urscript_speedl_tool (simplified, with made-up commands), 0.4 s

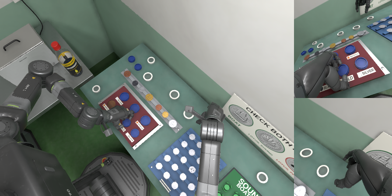R 177 829 268, -18 97 16, 65 0 76, 48, tips 15 4 124, 15 90 124, 6 43 74, -10 40 66, -21 39 59. L -182 900 258, 18 97 -18, -72 0 -70, 22, tips 17 -21 107, 17 -72 108, 6 -44 67, -10 -41 60, -22 -40 55. Base. Camera 911, -8 92 39, 100 9 0

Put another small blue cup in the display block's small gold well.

right: speedl(in_tool([0.000, 0.000, 0.000, 0.00, 0.00, 0.00]), a=5)
right: rq_move(129)
right: set_thumb([0.000, 0.000, 0.000])
right: set_index([0.000, 0.000, 0.000])
right: set_middle([0.000, 0.000, 0.000])
right: set_ring([0.000, 0.000, 0.000])
right: set_little([0.000, 0.000, 0.000])
left: speedl(in_tool([0.003, -0.002, -0.012, 0.00, 0.00, 0.00]), a=5)
left: rq_move(189)
left: set_thumb([0.000, 0.009, 0.003])
left: set_index([-0.002, -0.014, 0.002])
left: set_middle([0.000, 0.000, 0.000])
left: set_ring([0.000, 0.000, 0.000])
left: set_little([0.000, 0.000, 0.000])
set_base([0.000, 0.000, 0.000])
